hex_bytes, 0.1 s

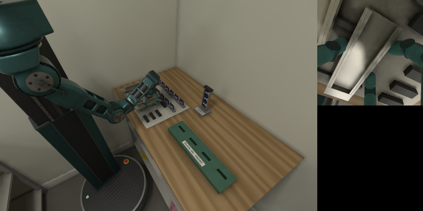R -90 670 732, 0 100 0, 50 0 -86, 59, tips 0 -43 152, 30 18 151, -31 18 151. Base. Camera 1551, -3 69 72, 100 5 0

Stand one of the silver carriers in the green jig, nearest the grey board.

81D85D7447F48737FEB41800800800800800800800800800800800800
